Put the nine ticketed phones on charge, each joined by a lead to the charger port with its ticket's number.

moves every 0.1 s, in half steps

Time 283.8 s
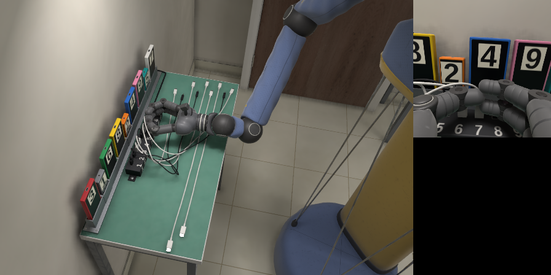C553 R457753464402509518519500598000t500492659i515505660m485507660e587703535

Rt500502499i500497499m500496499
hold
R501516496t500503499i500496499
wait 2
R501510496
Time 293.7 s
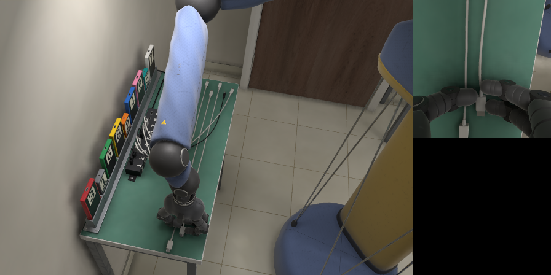C553 R492773374498600500598502481006t500482658i515507660m485516660e499647473

Rt500506497i500496497m500495498
Ri500496498
Rt500505498
hold
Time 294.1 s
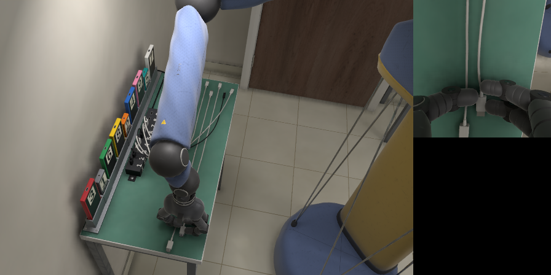C553 R492773374498600500598502481005t500483658i515506659m485515659e499647473

R504492499
R504484499
R502476500
R502474500t500503499i500498499m500497499
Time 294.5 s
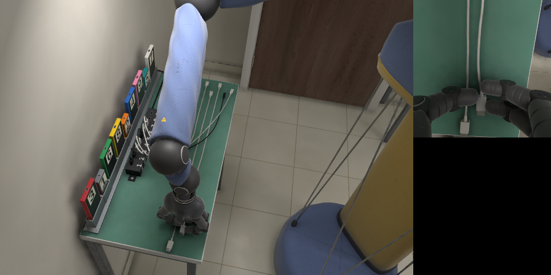C553 R492770374498600500598502481005t500483658i515506660m485515660e499646474

R502470500t500502499
R502470500
R502474500
R502484500
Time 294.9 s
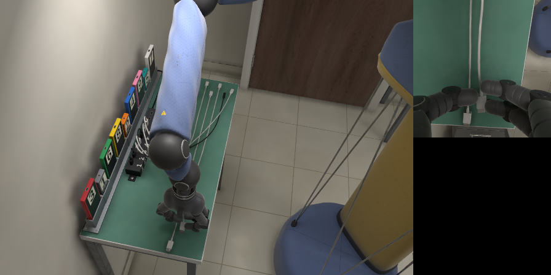C553 R492765374498600500598502481005t500483658i515506660m485515660e498643475

R502492500t500503499
hold
hold
R504478503m500497499e490474499
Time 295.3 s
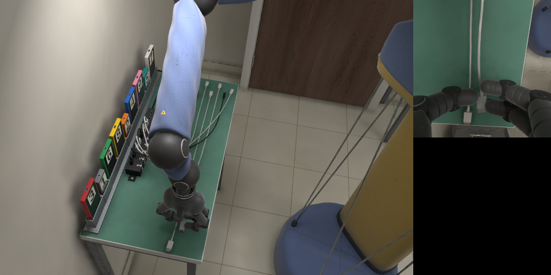C553 R492764374499600500598502481005t500483658i515506660m485515660e498643475

R505458507498500502500i500497499e481448509
R506440515488498518500t500504499e487448554
R515436522476498533500t500504498m500496498e503470602
R520436530466500547500t500505498i500496498e520488639
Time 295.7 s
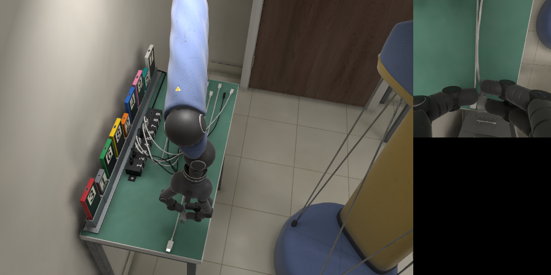C553 R493752378483598489597515481004t500484659i515506660m485515660e496634485

R522440527461500554500m500495498e535504647
R517454524468500545500t500506497i500495497m500495498e539512626
R512468515476500531500m500494498e539520600
R509478505481500523500e541528585
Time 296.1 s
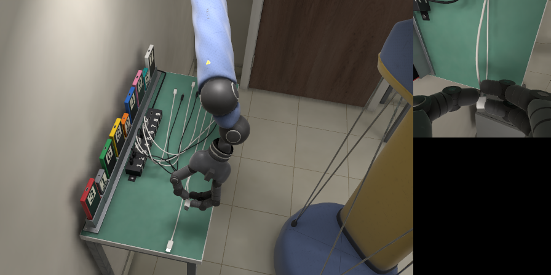C553 R495744381457585471590537475004t500484659i515506660m485514661e502635508

R509480507483498522500e546528587
R509478509483498522500i500495497e550526586
R506478513480506519500e556534585
R500482518473518508500e552528576
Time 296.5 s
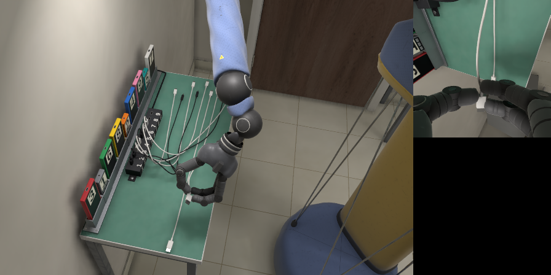C553 R496740384446575463583545468004t500484659i515506660m485514661e512641523

R497486523467528498500
R489490522464538489500
R487494522461546481500
R487496524458550475500
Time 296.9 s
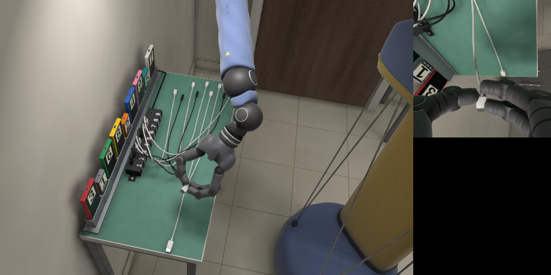C553 R494738389442571461573524436004t500484659i515506660m485514661e519645533

R488496528456550472500
R488496528458550471500e528500541
R486496528458550471500e525498535
R487496524458550471500e525498533
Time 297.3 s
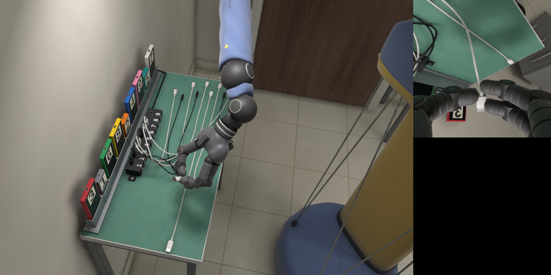C553 R491738394442571460549492413004t500484659i515506660m485514661e525646541

R487496526458550471500
R486496528458550473500
R486498530458550475500
R484496534455552478500
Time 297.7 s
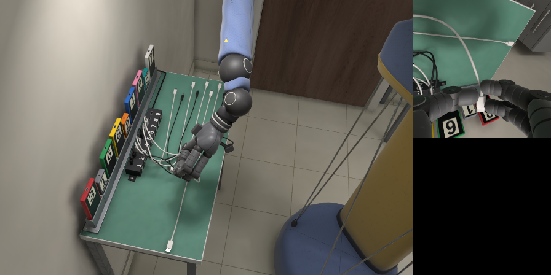C553 R487737401441570460506454411004t500484659i515506660m485514661e531647547

R481494537453552482500
R481496539452552484500e533502534
R481496539454552484500
R481496539454552484500
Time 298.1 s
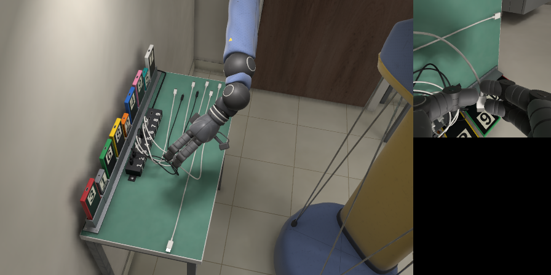C553 R483737409434564460469429437004t500484659i515506660m485514661e537648554

R483496537454552484500
R481496537452552486500
R481496537452552486500
R481496539454552484500e520508512
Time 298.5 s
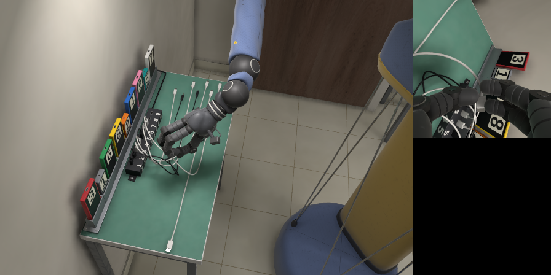C553 R478737417427559465444419481004t500484659i515506660m485514661e543651557

R481494539454552484500e515506510
R484498548450548488500e524504517
R488506562447544493500
R488508576443542497500
